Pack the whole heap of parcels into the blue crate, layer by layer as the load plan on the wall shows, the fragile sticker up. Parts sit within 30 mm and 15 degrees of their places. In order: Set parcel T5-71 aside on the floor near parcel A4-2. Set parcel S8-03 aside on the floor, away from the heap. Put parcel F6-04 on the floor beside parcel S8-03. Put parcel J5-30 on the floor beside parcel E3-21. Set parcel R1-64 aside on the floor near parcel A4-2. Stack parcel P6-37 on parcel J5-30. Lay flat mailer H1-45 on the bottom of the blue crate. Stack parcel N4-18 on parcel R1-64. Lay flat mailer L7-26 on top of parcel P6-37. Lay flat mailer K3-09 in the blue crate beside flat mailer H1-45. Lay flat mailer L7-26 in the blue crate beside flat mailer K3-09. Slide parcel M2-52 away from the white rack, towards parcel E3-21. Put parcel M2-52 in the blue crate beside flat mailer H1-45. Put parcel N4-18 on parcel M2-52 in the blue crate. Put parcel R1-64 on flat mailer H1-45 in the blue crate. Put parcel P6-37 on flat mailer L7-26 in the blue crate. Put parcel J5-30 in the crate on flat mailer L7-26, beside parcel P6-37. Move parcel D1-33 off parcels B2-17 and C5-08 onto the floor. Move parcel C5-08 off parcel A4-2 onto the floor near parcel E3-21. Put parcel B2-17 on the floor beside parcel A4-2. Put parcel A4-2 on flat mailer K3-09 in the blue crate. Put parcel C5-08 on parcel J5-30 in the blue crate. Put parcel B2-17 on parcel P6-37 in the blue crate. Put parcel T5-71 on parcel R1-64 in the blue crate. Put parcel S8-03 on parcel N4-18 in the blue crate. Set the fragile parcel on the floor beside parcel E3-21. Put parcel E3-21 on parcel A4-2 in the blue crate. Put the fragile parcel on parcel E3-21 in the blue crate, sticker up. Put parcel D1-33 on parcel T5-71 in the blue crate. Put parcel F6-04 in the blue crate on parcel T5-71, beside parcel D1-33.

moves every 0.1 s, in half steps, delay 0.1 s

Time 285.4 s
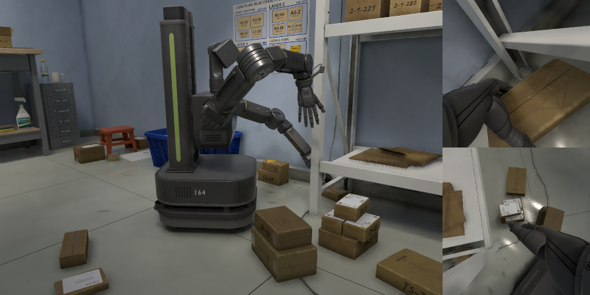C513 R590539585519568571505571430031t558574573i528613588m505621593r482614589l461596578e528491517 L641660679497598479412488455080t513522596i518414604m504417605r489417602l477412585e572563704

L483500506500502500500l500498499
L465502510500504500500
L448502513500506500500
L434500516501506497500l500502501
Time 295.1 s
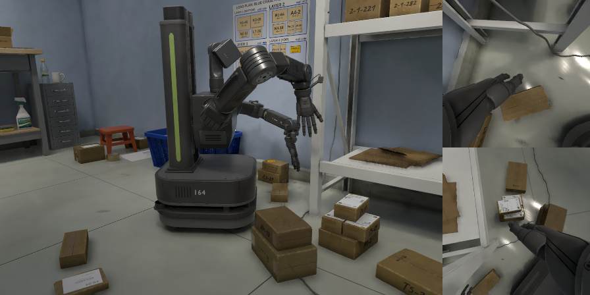C513 R589550586517569571505571430031t558574573i528613588m505621593r482614589l461596578e531494516 L582618668435573480427433489036t555425572i529381582m504371586r481381585l459398571e549553734

R484586516500500506500 L516488415501450504500t504503501i500499499m500499498l500501501e562474454
R484586516500500506500 L514488417501448504500i500498498m500498499l500500501e560468452
R484588516500500506500 L514488422501448502500e552472455
R484588516500500506500 L511488427501448504500i500500501m500501501r500498497l501501501e550470454
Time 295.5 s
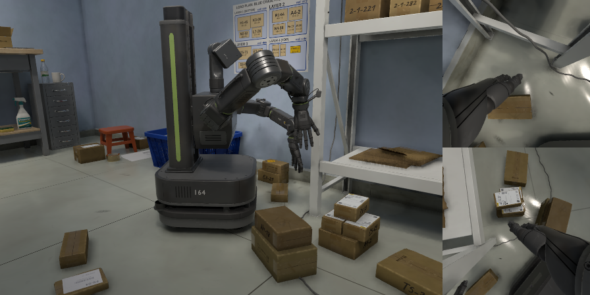C513 R587563589514569571502571430031t558574573i528613588m505621593r482614589l461596578e535497518 L585616654441572464434431470035t556425572i528382584m504373587r481381585l459399573e559549727

R484588516500500506500 L509488432501450504500r500499499
R484588516502500506500e542546507 L506488435501450504500i500502502m500502502l501501501
R485586518502500506500e544550506 L502488438501450504500r500500499l500501501
R484586516502500506500 L497488442501448502500i500502501m500502502
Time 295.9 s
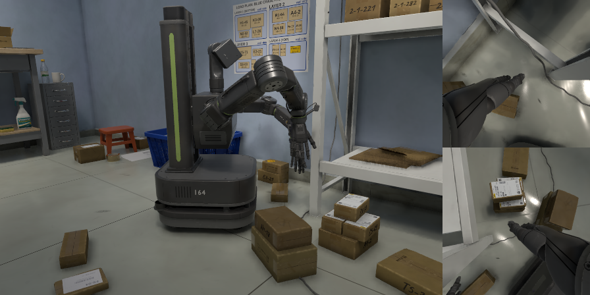C513 R584577591512569571500571430031t558574573i528613588m505621593r482614589l461596578e541501520 L587614643451572450446430453035t558426573i528383585m504374589r481381585l460401574e566546721

R484588516500500506500 L494488443499448503500i500501501l500501501
R484588516500500506500e544562511 L490488446499448503500i500501501m500502502r500499499l500502502
R485588518500500506500e542564511 L485488448497450505500i500501501r500499498
R485586518500502506500 L481488449499450504500i500502502m500502502e521496470
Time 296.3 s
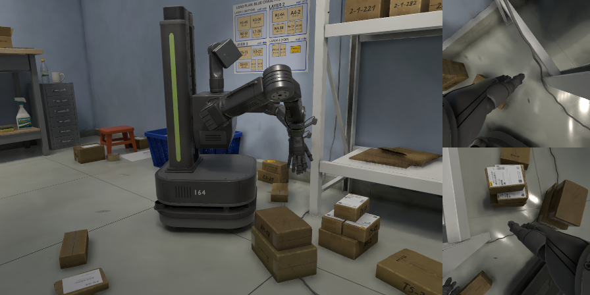C513 R582591594509569571498572430031t558574573i528613588m505621593r482614589l461596578e548509521 L587613634466571439462430440033t558426573i528384586m504376591r482383588l460402576e569546716

R485584518e537560517 L478490453499450504500r500499499e521496468
R486580515499500504500e530568509 L475490456499454503500l500501501e518496466
R489566510501500504500e523562505 L477492463499462503500r500499498
R492548507e516546503 L482494472498472501500
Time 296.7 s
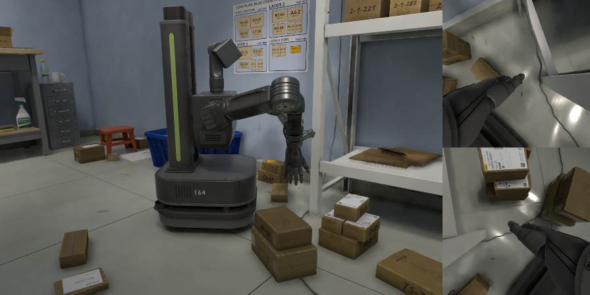C513 R580604597508570571495572431031t558574573i528613588m505621593r482614589l461596578e554518523 L584611626481570431481429432031t558426573i528386588m504378593r482383588l460403577e573546711

R496526506501500502500e509528503 L488494483
R497512503e505512503 L493496492498492501500
L497498497r500498498
hold
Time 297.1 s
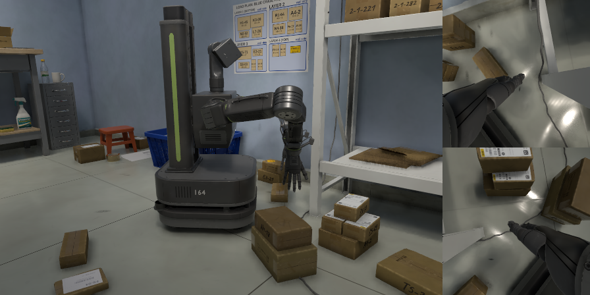C513 R579610598506569572494572431031t558574573i528613588m505621593r482614589l461596578e556524524 L582611622489570429489428431031t558426573i528386588m504378593r482386590l460404578e574546708

hold
hold
B499501504
Lr499495495 B495505515
Lt499500500m500501501r499496495 B489511531
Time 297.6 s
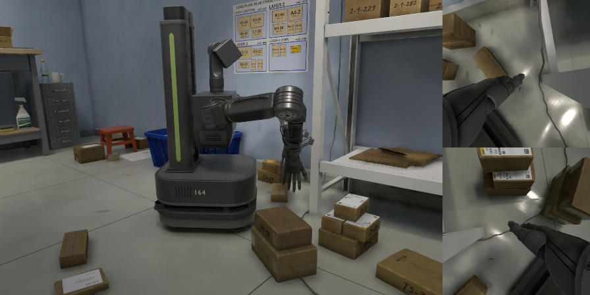C513 R579611599506569572495572431031t558574573i528613588m505621593r482614589l461596578e556524524 L582611623490569429490428431031t558426573i528386588m504378593r482385589l460404578e574546709

Lt498499499i499502502m500503503r500498498l501501501 B484517548
Lt497498499i499504503m500506505r500503502l501503502 B480520560
Lt496497499i499505504m500506504r501505504l501503502 B477523568
Lt496497499i500504503m500505503l501503503 B475524572
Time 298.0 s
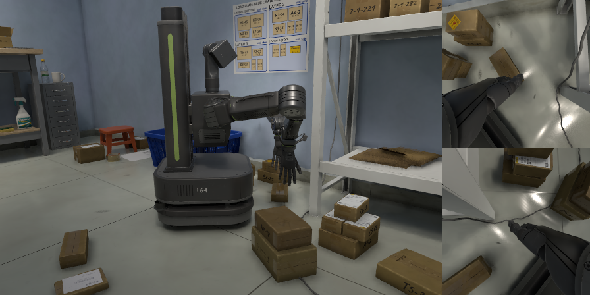C513 R575611621495569572505572431031t558574573i528613588m505621593r482614589l461596578e562524540 L574611645500569428500428431026t556425572i527389591m504382597r482384588l461406579e557546726

Lt503502501i501497497m500495496r500501501l499497498 B476524572
B478522566
B481519557
B485514544
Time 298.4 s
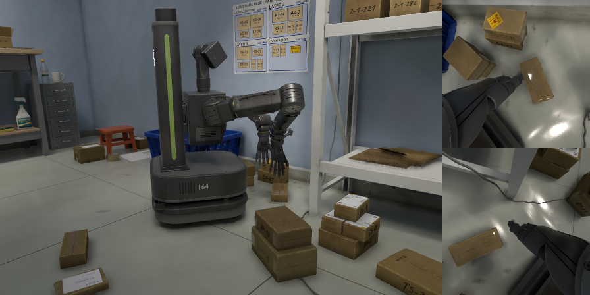C513 R564611650481570569518572433031t558574573i528613588m505621593r482614589l461596578e568524569 L559610673515569429514428432029t557426573i528388589m504379594r482386589l461404578e525546750

B491509528
hold
hold
hold
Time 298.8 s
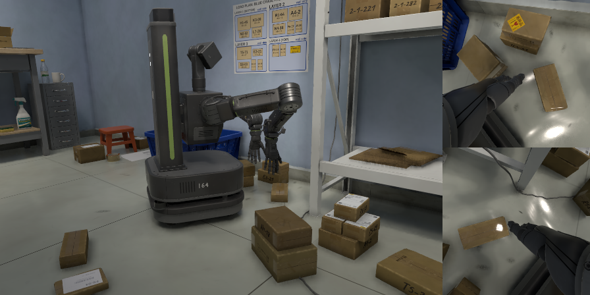C513 R559611659476570568523572434031t558574573i528613588m505621593r482614589l461596578e569524582 L552611682520569431519428433031t558426573i528387588m504379594r482386589l460404578e509546758

hold
hold
R504502501500504500500 L509502501500504500500
R511504501500510500500 L520504504500510500500
R524510502500520500500 L543510509500520500500
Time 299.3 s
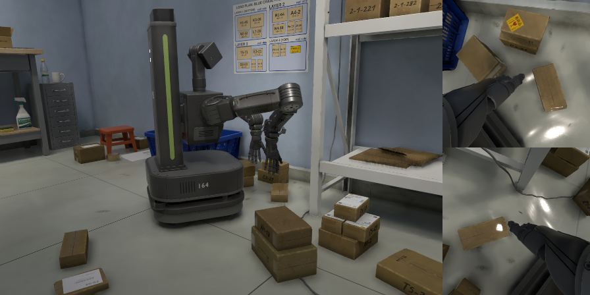C513 R560611658477569568522572434031t558574573i528613588m505621593r482614589l461596578e569524581 L553611682519569430518428433031t558426573i528387588m504379594r482386589l460404578e510546757

R535514505500530500500 L563514512500530500500
R545518508500538500500 L583518514500538500500
R550522511500542500500 L594520515500542500500
R553522512500546500500 L598522516500544500500
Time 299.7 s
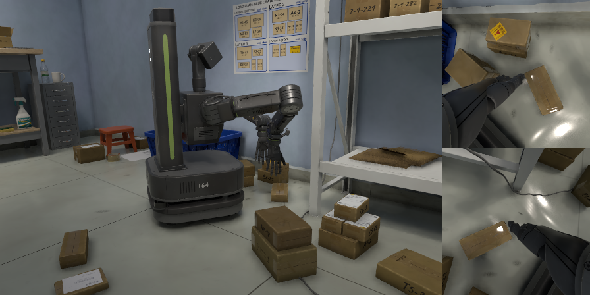C513 R565613659487569571512572432031t558574573i528613588m505621593r482614589l461596578e569526582 L562613683507569428508428431031t558426573i528387588m504379594r482386589l460404578e513547755

R554524511500546500500 L599524513499544498500
R550526511499542498500 L592526511499542498500
R544534511499538498500 L581534509501536497500
R532554508499528498500 L559554507501526497500
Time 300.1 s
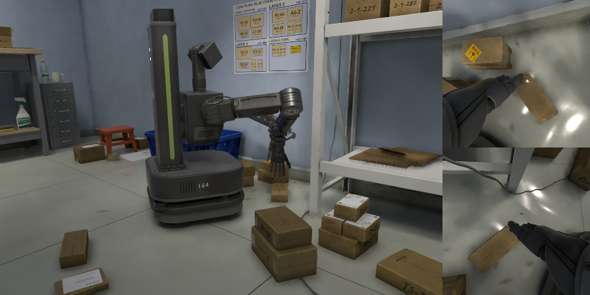C513 R574617661504570572495572431031t558574573i528613588m505621593r482614589l461596578e570529584 L576617685490569428492428432031t558426573i528387588m504379594r482386589l460404578e520549747

R521574506500518500500e506564519 L539574504501518497500
R509578503e504568513 L520578502e513536470
R504568501 L508568499e510534473
R500544500 L503544501
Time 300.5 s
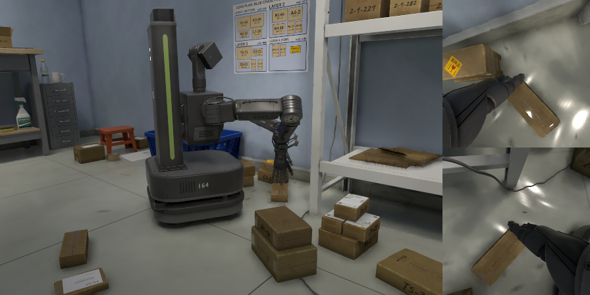C513 R578628662511570571488572431031t558574573i528613588m505621593r482614589l461596578e571537588 L583627686483569430484428433031t558426573i528387588m504379594r482386589l460404578e525555740

hold
hold
hold
hold
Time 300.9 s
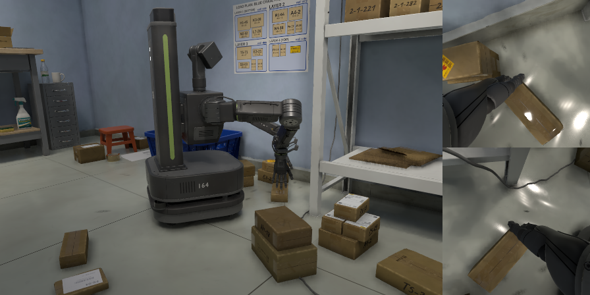C513 R578632662511570571488572431031t558574573i528613588m505621593r482614589l461596578e571541589 L583632686484569430484428432031t558426573i528387588m504379594r482386589l460404578e525557738

L499500498
R500504500 L499504498
R500526500 L499528498
R500552500501502497500 L498554501
R500564500 L498566501501500502500
R500564500e495558510 L498564501
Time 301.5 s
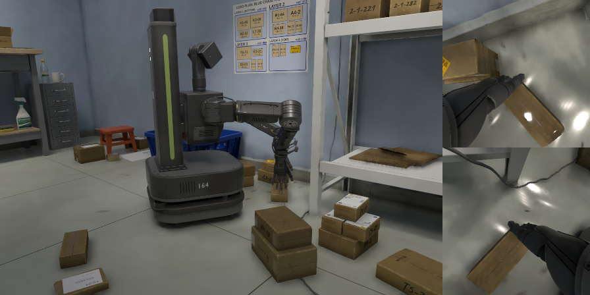C513 R578635662512570571488572431031t558574573i528613588m505621593r482614589l461596578e571543590 L583635686484569430484428433031t558426573i528387588m504379594r482386589l460404578e525559737

R499562498e492564501 L498562501
R497562499e491562503 L500562500
R499554498e491550505 L500554500
R500540500i500498502m500496503r500497502l500499501 L499540498i499503503m500502501r500503502
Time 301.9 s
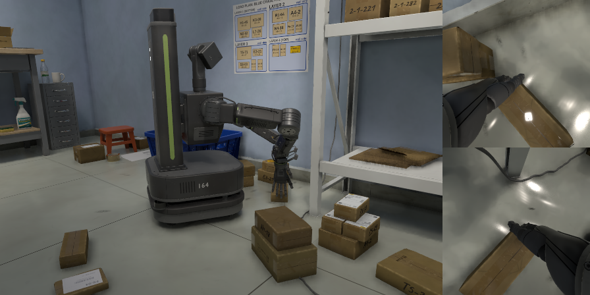C513 R578645662513569571488572432031t558574573i528613588m505621593r482614589l461596578e570552590 L583645686483569430485428432031t558426573i528387588m504379594r482386589l460404578e525565734

R500524506i500499501m500498502r500499501l500500499 L498522494m500503503r501503503l501502501
R501510510t498501500i500498502m500496504r500497503l500499500 L497510491i499505504m500505503r501505504
R503504514t497502499i499496503m500493506r501494505l501497502 L497504486i499505503m500505504r501505504l501503502
R503500514t496503499i499493505m500489507r501490506l502493505 L497500484m500505503l501504503
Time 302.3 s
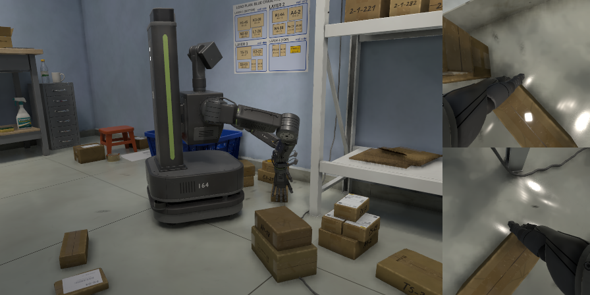C513 R578650663513569571488572432029t558574573i528612590m505619596r482613591l461595578e569556592 L583650686483569430485428432028t558426573i527390591m504382596r482389592l461406579e526568731

Rt496503499i499493505r501492505l502493505 Lt499500500i500502502m500502501r500501501l500502502
Rt496503499i499492505m500491505r501492505l502493505 Lt498498499i500505504m500503502r500502501l500502502
R501496508t504497501i500499501m500501499r499500500l500499501 Lt497498499i499507505m500504503r500504503l501503502
Rr500501499 Lt496497499i499509506m500506504r501507504l501505503
